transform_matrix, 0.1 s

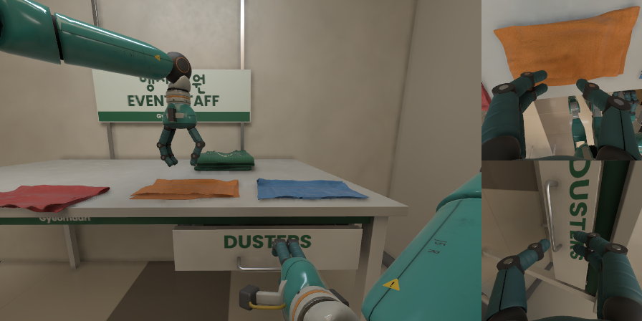R 466 -83 703, 90 -1 -43, 43 0 90, 35, tips 0 -27 146, 12 26 147, -12 26 147. L 626 161 893, 1 -1 -100, -17 -99 0, 45, tips 0 32 145, 12 -30 146, -12 -30 147. Base. Head 0 9. Camera 187 0 958, 99 0 -15, 0 -100 0
right matrix: 0.011 0.426 0.905 0.466 1.000 -0.004 -0.010 -0.083 -0.001 0.905 -0.426 0.703; gripper: 0.035; thumb: 0.000 -0.027 0.146; index: 0.012 0.026 0.147; middle: -0.012 0.026 0.147
left matrix: 0.986 -0.168 0.009 0.626 -0.168 -0.986 -0.005 0.161 0.010 0.003 -1.000 0.893; gripper: 0.045; thumb: 0.000 0.032 0.145; index: 0.012 -0.030 0.146; middle: -0.012 -0.030 0.147
base: 0.000 0.000 0.000
head: -0.001 0.150

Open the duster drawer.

right matrix: 0.011 0.345 0.938 0.472 1.000 -0.004 -0.010 -0.077 0.000 0.938 -0.345 0.680; middle: -0.012 0.025 0.147
left matrix: 0.986 -0.168 0.010 0.626 -0.168 -0.986 -0.006 0.161 0.011 0.004 -1.000 0.893
head: -0.003 0.150
